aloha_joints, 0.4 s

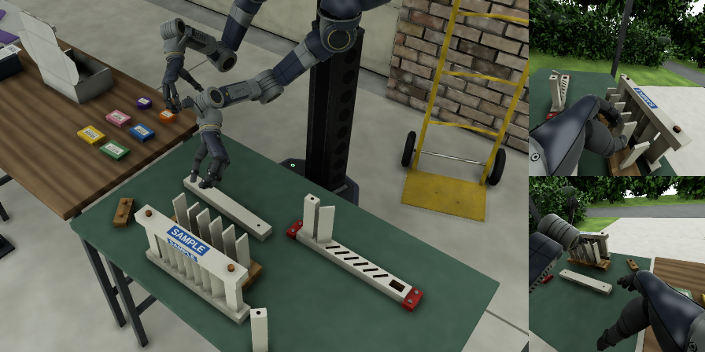R joints 19 32 -28 102 52 -87 22, 482 -23 183, -22 60 -76, 94 34 0, 96, tips 15 -12 123, 21 106 124, 4 106 125, -13 107 122, -28 104 102. L joints -38 48 52 78 -82 -62 108, 644 317 179, 74 23 -63, 24 -97 -7, 21, tips 15 -29 124, 24 -65 126, 7 -65 125, -10 -40 66, -22 -39 59. Torso joints 552. Base. Camera 1039 1205 1109, -41 -60 -69, -82 58 -2
[-0.655, 0.839, 0.907, 1.363, -1.426, -1.074, 1.889, 0.22, 0.015, -0.029, 0.124, 0.024, -0.065, 0.126, 0.007, -0.065, 0.125, -0.010, -0.040, 0.066, -0.022, -0.039, 0.059, 0.340, 0.563, -0.489, 1.776, 0.907, -1.514, 0.386, 1.00, 0.015, -0.012, 0.123, 0.021, 0.106, 0.124, 0.004, 0.106, 0.125, -0.013, 0.107, 0.122, -0.028, 0.104, 0.102, 0.552, 0.000, 0.000, 0.000]

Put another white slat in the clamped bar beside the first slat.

[-0.611, 0.904, 0.842, 1.129, -1.575, -1.160, 2.134, 0.23, 0.015, -0.028, 0.124, 0.023, -0.066, 0.126, 0.007, -0.065, 0.125, -0.010, -0.040, 0.066, -0.022, -0.039, 0.059, 0.340, 0.562, -0.489, 1.777, 0.907, -1.514, 0.387, 1.00, 0.015, -0.012, 0.123, 0.021, 0.106, 0.124, 0.004, 0.106, 0.125, -0.013, 0.107, 0.122, -0.028, 0.104, 0.102, 0.552, 0.000, 0.000, 0.000]
